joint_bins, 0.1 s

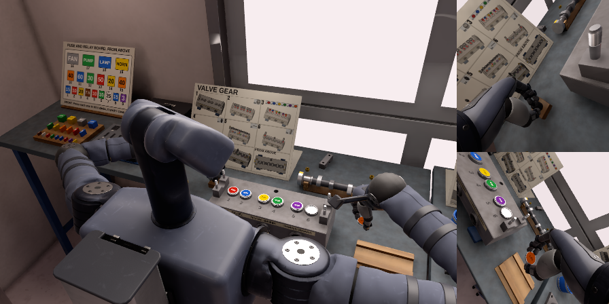R joints 80 89 -75 137 73 -62 23, 413 -297 149, 7 -11 -99, 89 46 0, 24, tips 15 27 124, 25 65 126, 6 66 125, -10 42 57, -22 42 52. L joints 72 60 -82 109 64 -51 25, 551 219 46, 1 0 -100, -88 48 -1, 13, tips 15 -33 123, 24 -62 125, 6 -61 125, -10 -43 56, -22 -42 51. Torso joints 619. Base. Camera -323 -330 874, 71 39 -58, 43 -90 -8

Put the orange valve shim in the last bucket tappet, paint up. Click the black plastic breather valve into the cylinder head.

136 115 131 126 134 118 133 25 128 128 128 128 128 128 128 128 128 128 128 128 128 128 128 128 128 128 128 128 128 128 0 128 127 127 128 128 128 127 129 128 128 128 128 128 128 128 128 128 128 128
